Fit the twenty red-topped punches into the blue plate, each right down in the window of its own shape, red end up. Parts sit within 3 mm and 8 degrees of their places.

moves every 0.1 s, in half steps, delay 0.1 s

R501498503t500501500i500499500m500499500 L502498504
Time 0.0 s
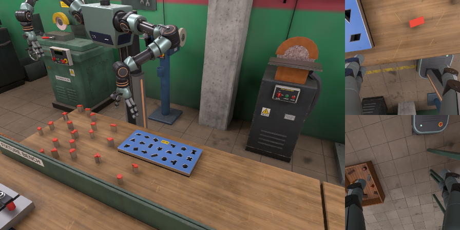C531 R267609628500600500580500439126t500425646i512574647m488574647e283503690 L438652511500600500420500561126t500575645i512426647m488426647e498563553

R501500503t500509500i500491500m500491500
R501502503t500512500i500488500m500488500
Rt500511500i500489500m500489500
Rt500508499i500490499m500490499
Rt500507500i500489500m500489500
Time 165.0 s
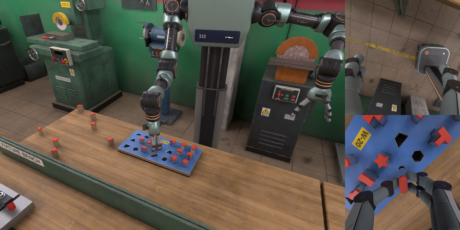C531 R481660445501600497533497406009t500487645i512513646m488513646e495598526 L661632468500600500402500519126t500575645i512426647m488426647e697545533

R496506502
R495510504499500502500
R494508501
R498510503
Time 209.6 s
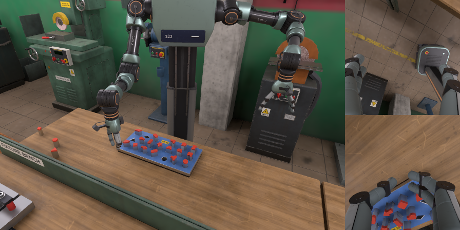C531 R438658442501600500442500582019t500481646i512518646m488518647e441602520 L625632488500600500400500501126t500575645i512426647m488426647e647546562

B503464535
B501478521
B500490509
hold
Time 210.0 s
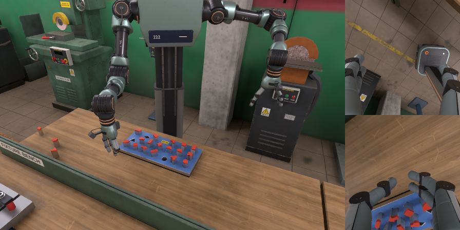C531 R437658435501600500436500577019t500481646i512518646m488518647e435602515 L619632497500600500400500492126t500575645i512426647m488426647e637546570

hold
hold
hold
hold
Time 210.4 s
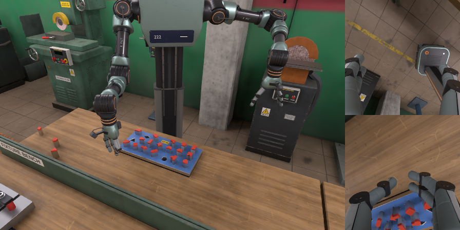C531 R439657435500600500435500576019t500481646i512518646m488518647e434603515 L621632498500600500400500492126t500575645i512426647m488426647e637546571

hold
hold
hold
hold
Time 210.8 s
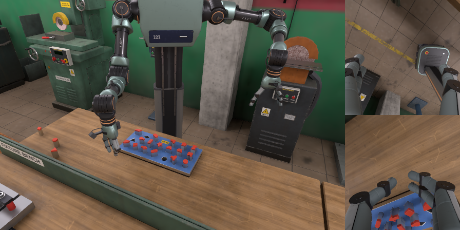C531 R438658435500600500435500576019t500481646i512518646m488518647e434603515 L620632498500600500400500492126t500575645i512426647m488426647e637546571

R498498503
R489498503500502500500
R475498506500504500500
R444498510500510500500
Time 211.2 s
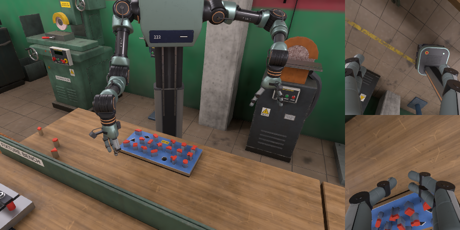C531 R438658435500600500436500577019t500481646i512518646m488518647e434603515 L621632498500600500400500492126t500575645i512426647m488426647e637546571

R414500517500516500500
R393498520500520500500
R385498522498520499500
R377498522498522499500
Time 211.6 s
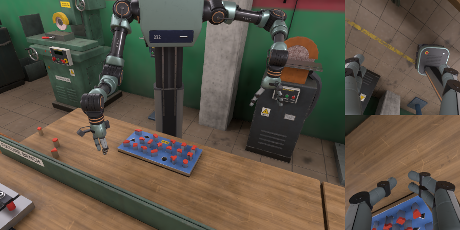C531 R420658438500600500445500584019t500481646i512518646m488518647e419602518 L620632498500600500400500492126t500575645i512426647m488426647e637546571

R377500522500522500500
R382500523500522500500
R378498521500522500500
R379498523500524500500
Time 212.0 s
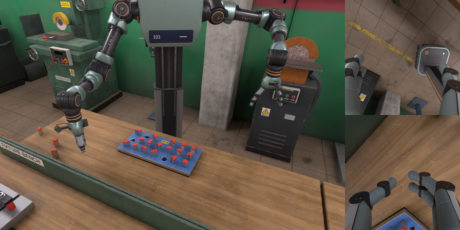C531 R395658442500600500459500591019t500481646i512518646m488518647e402597522 L620632498500600500400500492126t500575645i512426647m488426647e637546571

R385498522499522502500
R387500521499520502500
R398502519500518500500
R432506514500514500500
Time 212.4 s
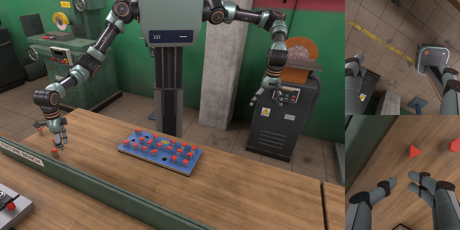C531 R371658446500600500473500596019t500481646i512518646m488518647e392590522 L620632498500600500400500492126t500575645i512426647m488426647e637546571

R464510508
R486510503
hold
R501498503
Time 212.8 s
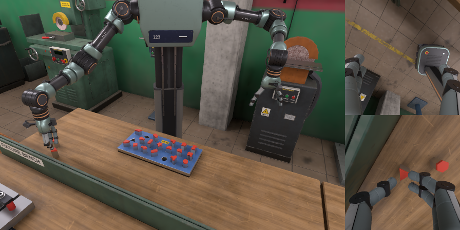C531 R364660448500600500478500597019t500481646i512518646m488518647e391588521 L620632498500600500400500492126t500575645i512426647m488426647e637546571

hold
hold
hold
hold
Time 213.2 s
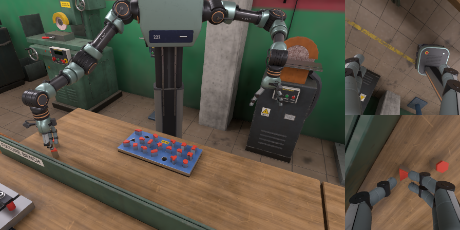C531 R364660448500600500478500597019t500481646i512518646m488518647e391588522 L620632498500600500400500492126t500575645i512426647m488426647e637546571

R502498501
R504498500
hold
hold
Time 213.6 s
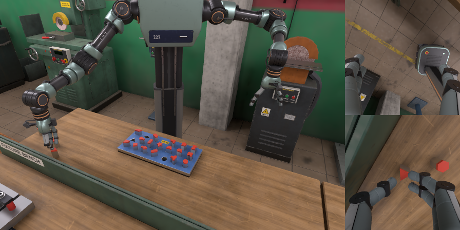C531 R365660447500600500477500597019t500481646i512518646m488518647e391589522 L620632498500600500400500492126t500575645i512426647m488426647e637546571

hold
R498506503500502500500
R495518504
R496532502
R499542502t500505500i500496500m500496500
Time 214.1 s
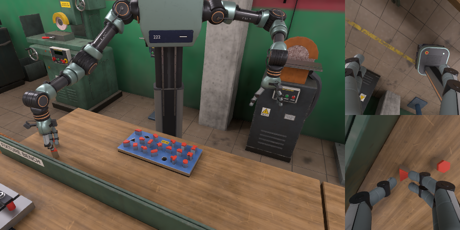C531 R364662448500600500478500598019t500481646i512518646m488518647e392589520 L620632498500600500400500492126t500575645i512426647m488426647e637546571

R501538503t500506500i500495500m500495500
R501524503
R499510502t500506500i500495500m500495500
Rt500501500i500495500m500495500
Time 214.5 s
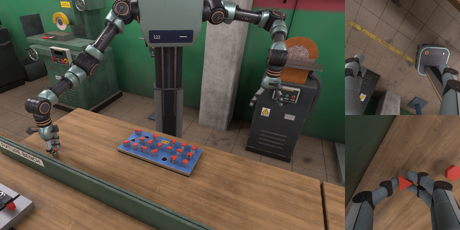C531 R364669448500600500478500598011t500486646i512514647m488514647e395589518 L620632498500600500400500492126t500575645i512426647m488426647e637546571

Ri500501500m500495500
Ri500501500m500494500
Rm500493499
Rt500502499i500499500m500496499
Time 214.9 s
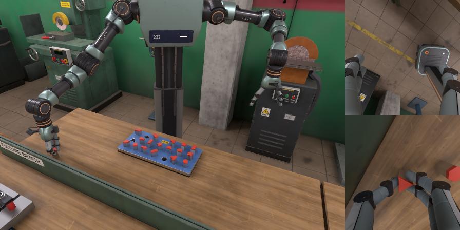C531 R364669448500600500478500598009t500486646i512513647m488510648e395589518 L620632498500600500400500492126t500575645i512426647m488426647e637546571

Rt500506497i500495498m500497498
Rt500511496i500492497m500495497
Rt500513494i500491496m500492496
Rt500509497i500494498m500494498
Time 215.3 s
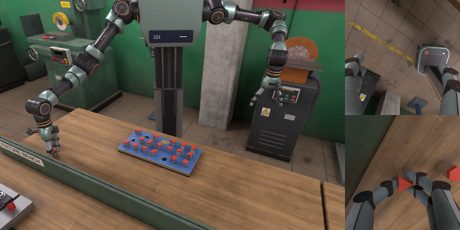C531 R364670448500600500478500598007t500487645i512512646m488509647e395589518 L620632498500600500400500492126t500575645i512426647m488426647e637546571

hold
Rt500507497m500494498
R498498503
hold
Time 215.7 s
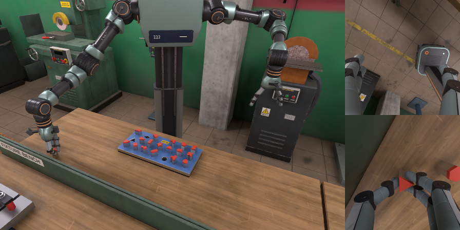C531 R364670448500600500478500598006t500488645i512512646m488509647e395589518 L620632498500600500400500492126t500575645i512426647m488426647e637546571

hold
hold
R502484504500498500500
R508468505500496500500
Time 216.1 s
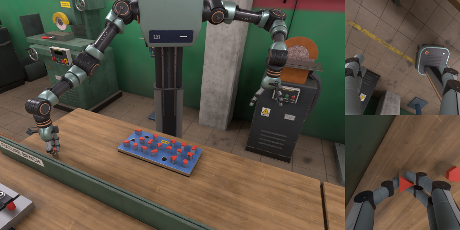C531 R364669448500600500478500598006t500488645i512512646m488509647e395589518 L620632498500600500400500492126t500575645i512426647m488426647e637546571

R529446511500486500500
R549430516500476500500
R578428526500464500500t500508497i500493497m500493497
R604440534500452500500t500510496i500492497
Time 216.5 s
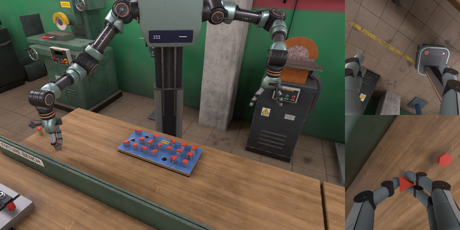C531 R373657450499600500463500593006t500488645i512512646m488509647e390592528 L620632498500600500400500492126t500575645i512426647m488426647e637546571

R624462540503442499500i500491496m500492496
R627484539503440499500i500491497
R626496536502440501500t500510496
R628498537500440500500
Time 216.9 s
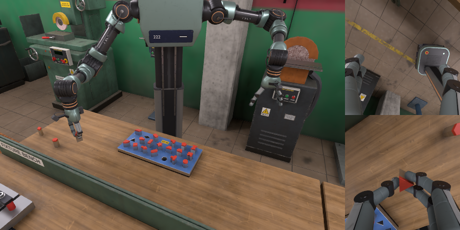C531 R396652457499600501432499574005t500488645i512512646m488509646e393597536 L620632498500600500400500492126t500575645i512426647m488426647e637546571

R628498540501440498500
R624498540503440499500
R624498540502440501500
R628498540500438500500
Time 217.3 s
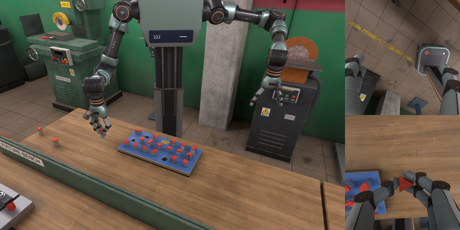C531 R425652466498600500406498533005t500488645i512512646m488509646e416611543 L620632498500600500400500492126t500575645i512426647m488426647e637546571

R620500538500442500500
R614502536500446500500
R588514529500458500500
R558532520500470500500
